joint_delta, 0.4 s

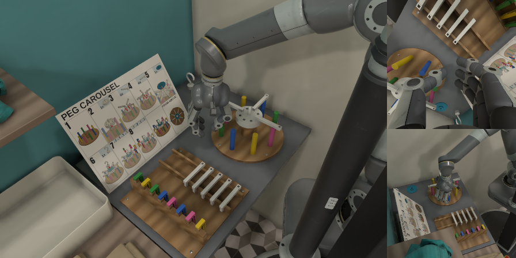R joints -34 17 30 109 -24 62 -53, 298 441 153, -2 7 -100, -22 97 7, 17, tips 0 -22 176, 30 19 178, 0 19 178, -30 20 178. Torso joints 678. Base. Camera -388 292 847, 68 20 -71, 24 -97 -4

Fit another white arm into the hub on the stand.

R378478477560499423913499t500500500i500500500m500500500r500500500 B500500500
